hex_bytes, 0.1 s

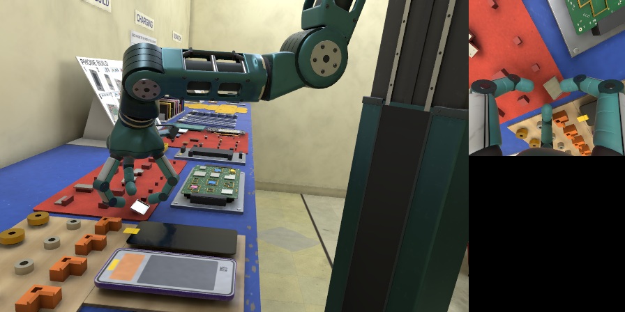R -160 243 543, 0 100 0, 46 0 -89, 47, tips 0 -32 136, 27 16 137, -28 16 136. Base. Camera 262, 2 25 97, 100 -9 0

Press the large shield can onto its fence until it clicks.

7FE7FC7FB800800800AF6800800800800800800800800800800800800
